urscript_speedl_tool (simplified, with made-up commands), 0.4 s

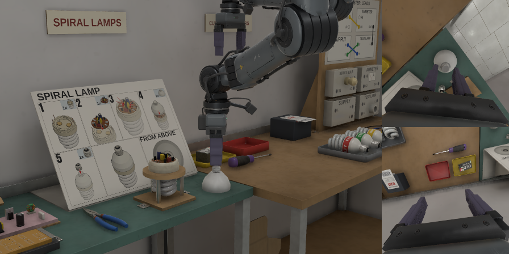R 128 77 1602, 0 100 0, -72 0 -70, 94. L 65 334 1219, 0 100 -1, -11 -1 -99, 36. Base. Camera 415, 0 20 98, 100 0 0

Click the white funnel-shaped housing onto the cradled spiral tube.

right: speedl(in_tool([0.000, 0.000, 0.000, 0.00, 0.00, 0.00]), a=5)
right: rq_move(0)
left: speedl(in_tool([0.001, -0.001, 0.046, 0.00, 0.00, 0.00]), a=5)
left: rq_move(158)
set_base([0.000, 0.000, 0.000])
